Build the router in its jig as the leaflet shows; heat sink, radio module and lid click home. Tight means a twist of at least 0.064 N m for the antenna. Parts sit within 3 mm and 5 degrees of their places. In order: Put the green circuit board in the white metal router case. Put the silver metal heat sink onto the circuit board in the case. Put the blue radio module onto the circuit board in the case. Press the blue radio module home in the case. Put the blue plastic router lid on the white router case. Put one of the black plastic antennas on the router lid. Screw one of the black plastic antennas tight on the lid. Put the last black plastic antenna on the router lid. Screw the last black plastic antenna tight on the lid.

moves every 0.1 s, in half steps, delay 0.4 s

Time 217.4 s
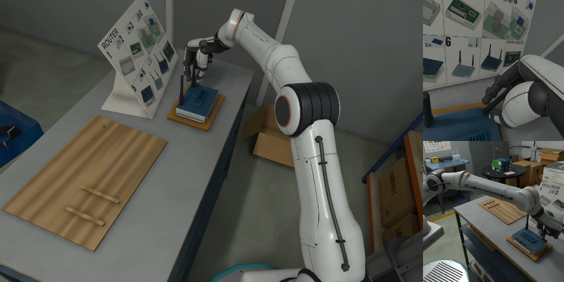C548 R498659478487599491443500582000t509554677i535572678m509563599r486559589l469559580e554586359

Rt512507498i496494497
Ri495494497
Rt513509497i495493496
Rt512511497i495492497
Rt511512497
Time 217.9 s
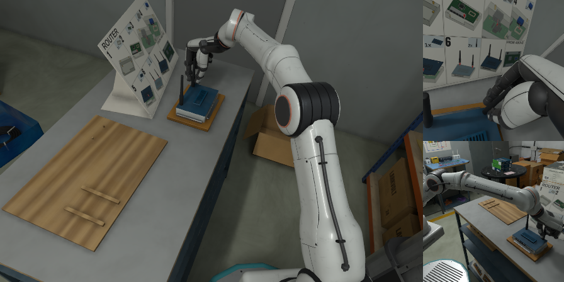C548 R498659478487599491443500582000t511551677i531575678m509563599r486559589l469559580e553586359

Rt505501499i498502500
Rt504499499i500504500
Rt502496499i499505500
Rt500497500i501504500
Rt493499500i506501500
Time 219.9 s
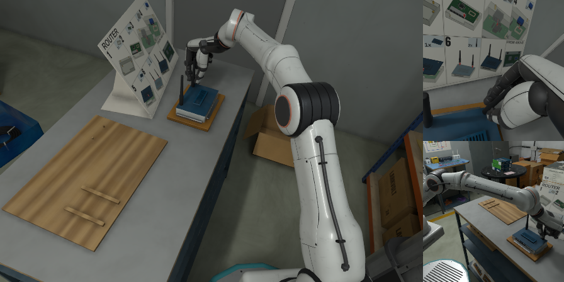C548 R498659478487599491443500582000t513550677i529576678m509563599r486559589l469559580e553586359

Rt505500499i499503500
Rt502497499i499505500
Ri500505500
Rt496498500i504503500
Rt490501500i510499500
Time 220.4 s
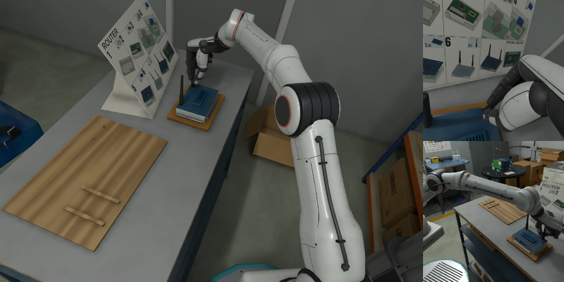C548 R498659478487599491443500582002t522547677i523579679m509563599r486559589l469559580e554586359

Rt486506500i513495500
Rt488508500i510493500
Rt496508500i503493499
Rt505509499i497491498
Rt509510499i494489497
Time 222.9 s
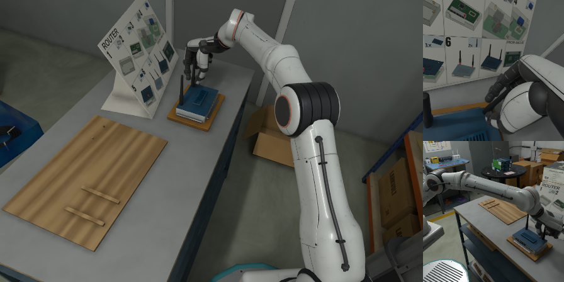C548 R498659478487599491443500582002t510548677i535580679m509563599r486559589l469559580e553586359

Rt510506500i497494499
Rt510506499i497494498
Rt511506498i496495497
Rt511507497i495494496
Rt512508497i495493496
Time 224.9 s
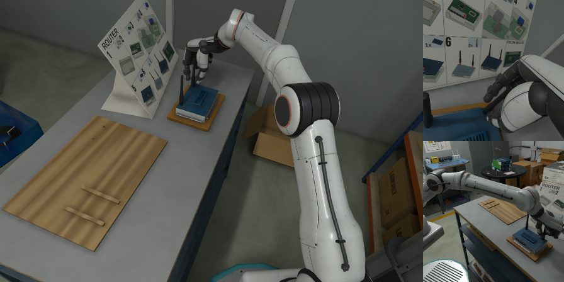C548 R498659478487599491443500582000t507550677i537578679m509563599r486559589l469559580e553586359

Ri497494498
Rt510506498i496494497
Rt511507498i496494497
Rt511508497i495494496
Rt512509497i496493496
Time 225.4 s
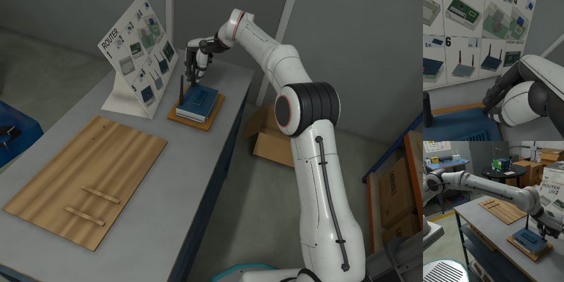C548 R498659478487599491443500582000t510553677i533573679m509563599r486559589l469559580e553586359

Rt512510497i496492497
Ri497491497
Rt510512497
Rt505500499i498502500
Rt503497499i498505500
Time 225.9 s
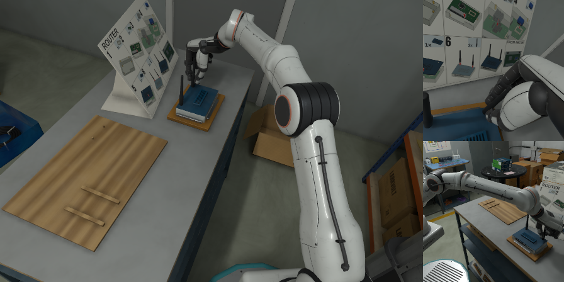C548 R498659478487599491443500582001t516548677i526578678m509563599r486559589l469559580e553586359

Rt502496499i499505500
Rt498498500i503503500
Rt491501500i509500500
Rt486505500i512496500
Rt487508500i511493500
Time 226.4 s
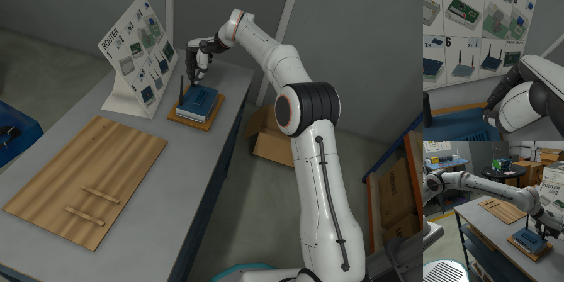C548 R498659478487599491443500582006t522545676i522582678m509563599r486559589l469559580e554586359

Rt495508500i505493500
Rt503509499i498491498
Rt508510499i494489497
Rt510507500i495492498
R500498498i497494498
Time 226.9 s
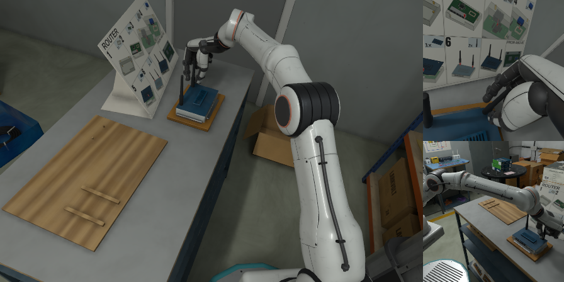C548 R498659478487599491443500582000t507551677i537577679m509563599r486559589l469559580e553586359

Rt510506499i497494498
Rt511507498i497494497
Rt512507497i496494496
Rt512508497i495493496
Rt512509497i495492497
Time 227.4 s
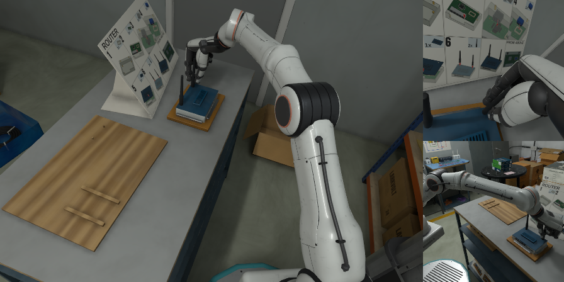C548 R498659478487599491443500582000t510553677i533574679m509563599r486559589l469559580e553586359

Ri496491497
Rt510512497
Rt506500500i498501500
Rt504498499i498504500
Rt504496499i499505500
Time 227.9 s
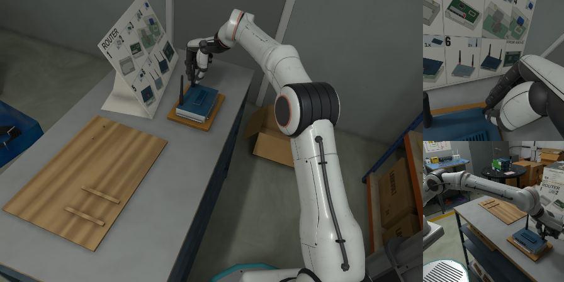C548 R498659478487599491443500582001t517548677i525578679m509563599r486559589l469559580e554586359

Rt499497499i500504499
Rt493499500i506501500
Rt487504500i511497500
Rt486507500i513494500
Rt492508500i508493500
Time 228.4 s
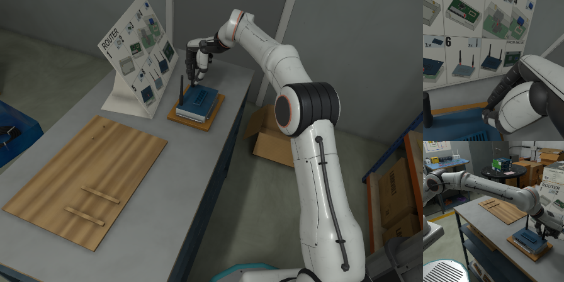C548 R498659478487599491443500582007t522544676i523582678m509563599r486559589l469559580e553586359

Rt500509500i501492499
Rt507510499i496490497
Rt509510499i494489497
Rt510506499i496494498
hold
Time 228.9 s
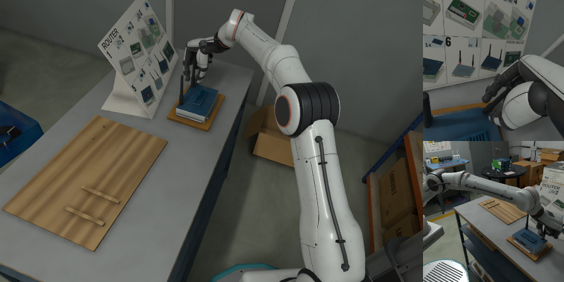C548 R498659478487599491443500582000t507552677i537575678m509563599r486559589l469559580e553586359

R500500498t510506498i496494497
Rt511507498i496494497
Rt511508498i495494497
Rt512509497i495493496
Rt512510497i495492497
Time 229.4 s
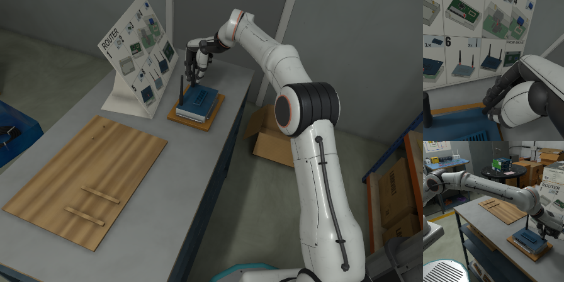C548 R498659478487599491443500582000t511552677i532574678m509563599r486559589l469559580e553586359

Rt512511497
hold
Rt505500499i499502500
Rt505496499i499505500
Rt504496500i500505500
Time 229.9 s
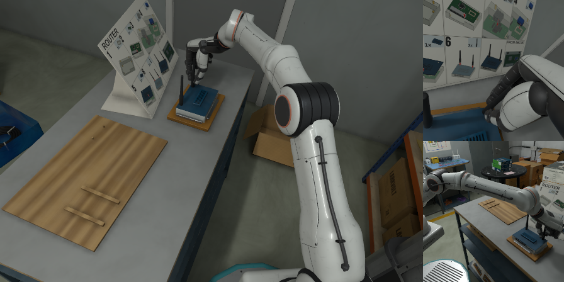C548 R498659478487599491443500582001t518548677i523578679m509563599r486559589l469559580e553586359

Rt497498500i504503500
Rt489502500i509499500
Rt486506500i513495500
Rt488508500i510493500
Rt497508500i504493499
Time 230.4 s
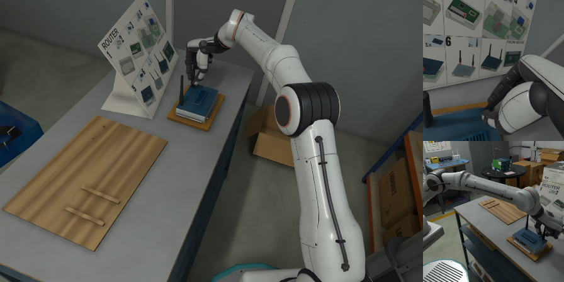C548 R498660478487599491443500582008t522544677i524583679m509563599r486559589l469559580e553586359

Rt504510499i497491498
Rt509511499i494489497
Rt510507499i495493498
hold
Rt510506498i497494497
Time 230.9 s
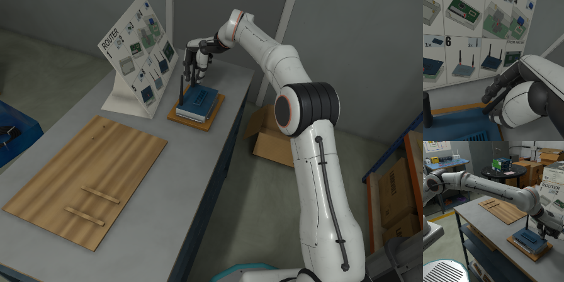C548 R498660478487599491443500582000t508553677i536573678m509563599r486559589l469559580e553586359

Rt511506498i496494497
Rt513507498i496494497
Rt514507498i496494497
Rt515508498i496494497
Rt516509498i496493497
hold
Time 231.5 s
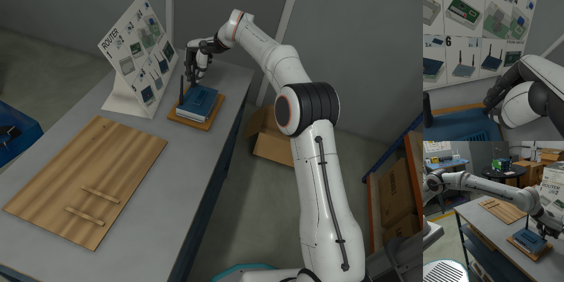C548 R498660478487599491443500582000t509552676i530574678m509563599r486559589l469559580e553586359

Rt513510498i499493498
Rt512504499i499498499
Rt512497500i499505500
Rt510495500i498507500
hold
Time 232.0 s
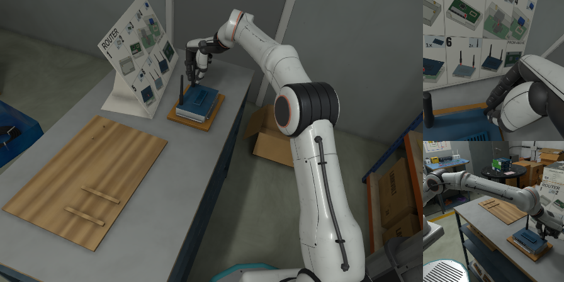C548 R498660478487599491443500582000t511549676i524576678m509563599r486559589l469559580e553586359

hold
Rt499499500i500501500
Ri501501500
Rt500501500i500501500m500500501l500500501
Rt500502500i499502500m500500503r500500503l501498503
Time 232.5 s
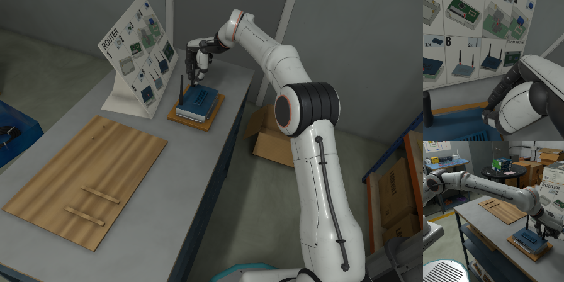C548 R498659478487599491443500582008t522544676i522583678m509563599r486559589l469559580e554586359

Ri499503500m499500503r500498505l501498504
Ri500499500m499499505l501498504
Rt500504500i501495500
Rl500499501
Rt499499500i500495500
Ri500495500
Rt500504499i500497499
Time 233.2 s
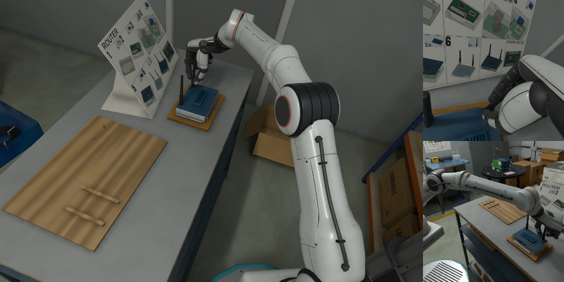C548 R498659478487599491443500582006t522546676i522584678m509562604r486557593l470556584e553586359

Rt501516496i502486494m500500497r500501497l501501497
Rt503527491i505476489m501500495r500500496l501501496
Rt503530489i505472487r500500496
Rm500500495r500500496l501501496
Rm500500496r500500496
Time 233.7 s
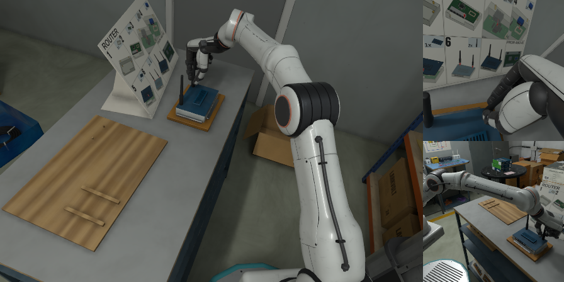C548 R498659478487599491443500582002t521547676i523579678m508562605r486557594l469555585e553586359

Ri501473487m500500496r500501496l501501497
Rt503528490m500500496r500501496l500501497
Rm500500496r500501496l500501497
R504498499500508500500t507529490i505473488m500500496r500501496l500501497
R504498499500518500500m500500496r499501497l500501497
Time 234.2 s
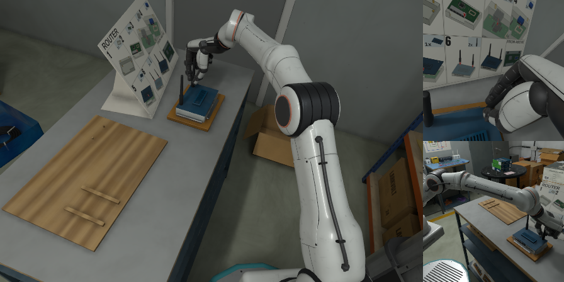C548 R498660478487599491443500582000t522550676i528577678m509562597r486557587l470557578e553586359

R504496499502518500500
R504496499502512500500t506523492i502478491m500501497r499502498l500501498
R502498500502508500500t506516495i501484494r500502498
R504498499502508500500t507519494i502481492m500502498l500500499
R504498499500508500500t508523492i504478491r500502499
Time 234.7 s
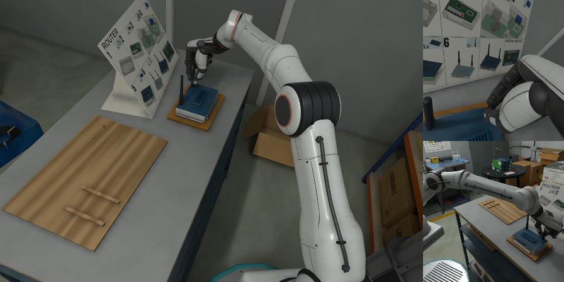C548 R498660478486599492450500586000t520550676i525578677m509562591r486559581l469559574e553583357

R504498499500508500500t508526491i504475489
R504498499500508500500t509529490i505473488
R504498499502508498500m500500501
R504498501502508498500t510529489i505474488
R506498501500508500500
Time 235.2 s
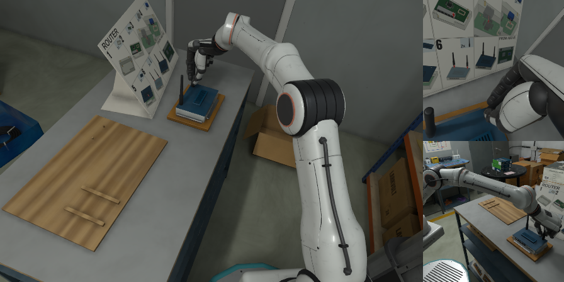C548 R498660478485599493456500590000t519549676i524578678m509564588r486561579l469560572e553581355

R506498499500508500500
R504498499502508500500
R504498499502506498500
R504498499500506498500t511529489
R504498501500508500500
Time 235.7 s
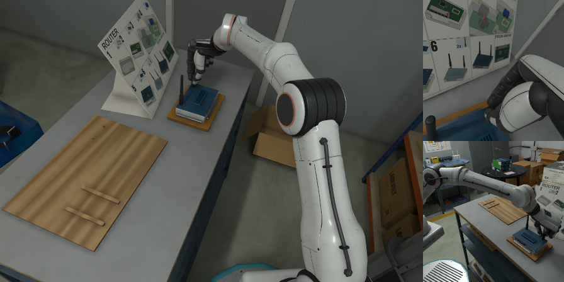C548 R498660478484599494463500593000t518550676i525578678m509565589r486562579l469560572e552580354

R504498499500508500500
R504498499500506500500
R504498499502506500500
R504498499502510498500t513529489
R504498499500514498500
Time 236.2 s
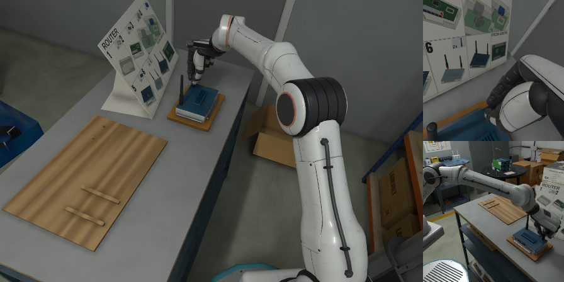C548 R498660478484599495469500595000t518550676i525578678m509565589r486562579l469560572e552579353

R504498499500512500500
R506496499500510500500
R506496499500508498500
R504498499500506498500
R504496499502506500500
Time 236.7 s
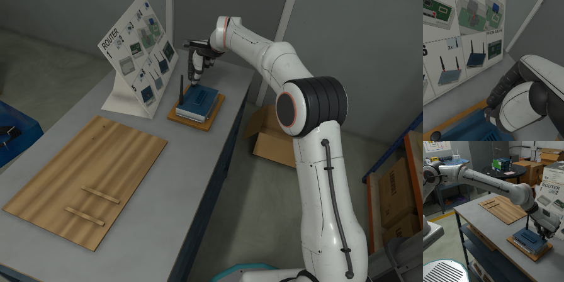C548 R498660478484599497477500597000t521550676i525577677m509565589r486562579l469560572e551578351

R506496499502506500500
R502498498500500500500
hold
hold
hold
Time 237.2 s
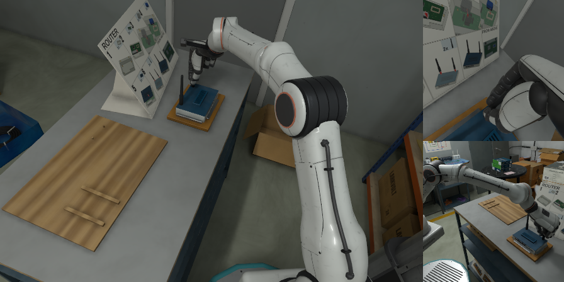C548 R498660478484599498483499598000t521551676i525577677m509565589r486562579l469560572e550577351

hold
Rt510524492i502478491
Rt504510497i500491497
Rt500499500i501500500
Ri501502500
Rt494495500i501503500
Rt496497500i500503500
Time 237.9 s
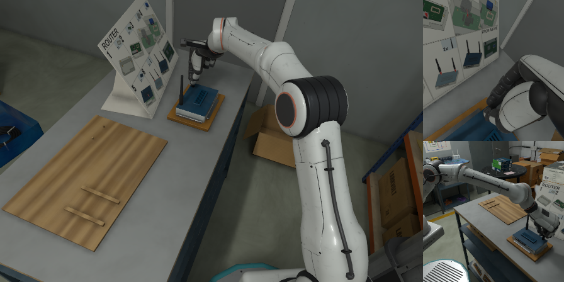C548 R497660478484599498482499598000t525552675i524577677m509565589r486562579l469560572e550577351

Rt498496500i500505500m500500501r500500501l500500501
Rt499489500i498514500m500501505r500499502l500499502
R500498498t500486501i497516501m500498509r500497509l501497507
Rt500491501m500497511r500498505l502495507
Rr500498509l501498507
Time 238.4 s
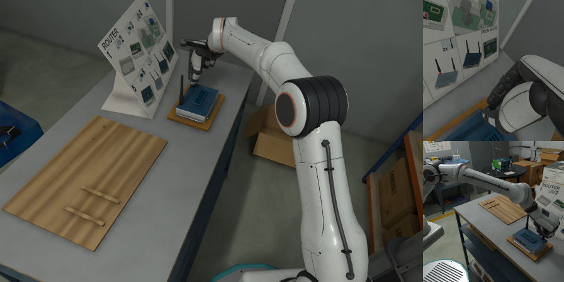C548 R498660478484599498482499598004t521547676i525580677m509565589r486562579l468560572e550577351

Ri499502500m499500503r500498507l500501504
Rm499500503l500501504
Rm500500503r500500503
Rm500500503
Rl501499501
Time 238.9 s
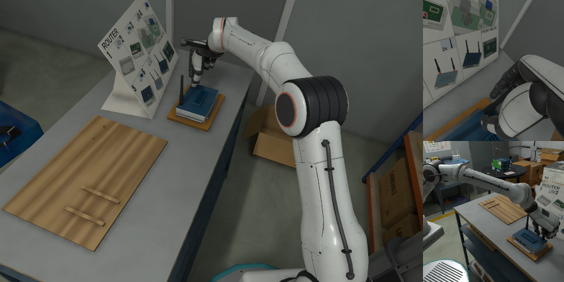C548 R498660478484599497482500598024t521535677i522597678m509562601r486558589l469555581e550577351

hold
Rm500500501
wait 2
R515488501
R527474503
R539456500502500498500
R541444492501498496500
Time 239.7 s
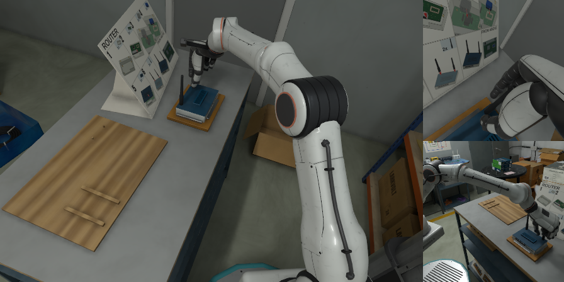C548 R498660478484599497482500598024t521535677i522599678m509561605r486557594l470555584e550577351

R534426477500500492500
R523416463502500487500
R513410452502500487500
R515412452501500485500
R514420458500500488500
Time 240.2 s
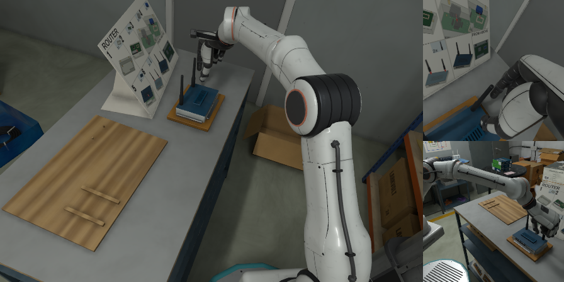C548 R507647477487599498482499598024t521535677i522599678m509561605r486557594l470555584e554572347

R509432465500498490500
R503452473498498492500
R495470476499500494500
R495488487
R499496494
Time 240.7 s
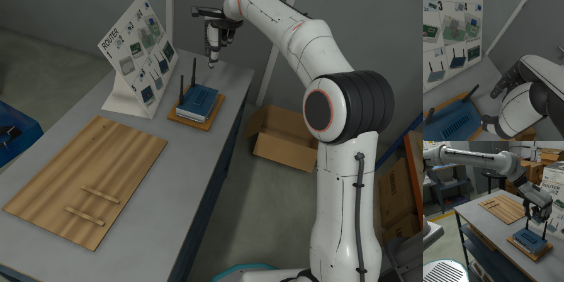C548 R512626466497600501482499598024t521535677i522599678m509561605r486557594l470555584e556563335

R500498498
hold
hold
hold
hold
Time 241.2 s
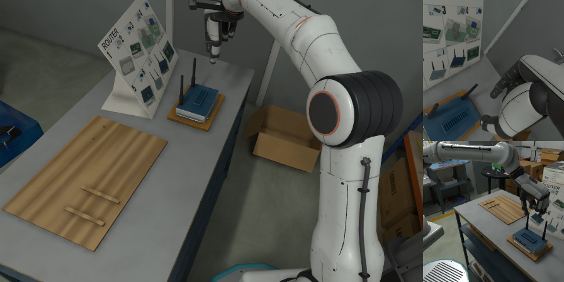C548 R511622463500600500482500598024t521535677i522599678m509561605r486557594l470555584e555562333

hold
hold
hold
hold
hold
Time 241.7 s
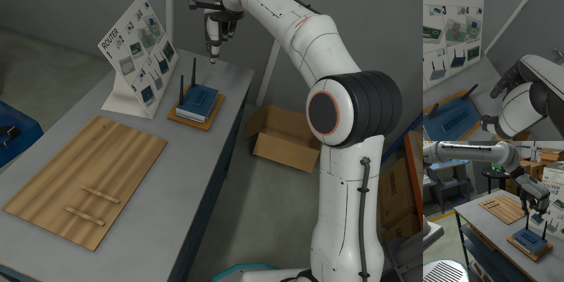C548 R511622463500600500482500598024t521535677i522599678m509561605r486557594l470555584e555562333

hold
hold
hold
hold
hold
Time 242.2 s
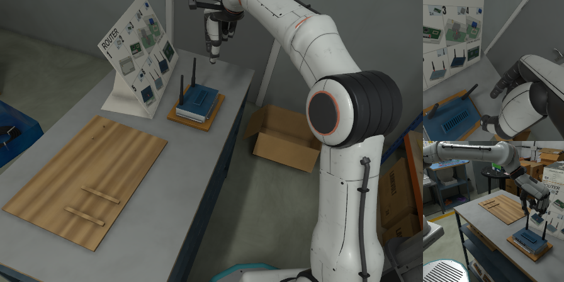C548 R511622463500600500482500598024t521535677i522599678m509561605r486557594l470555584e555562333

done
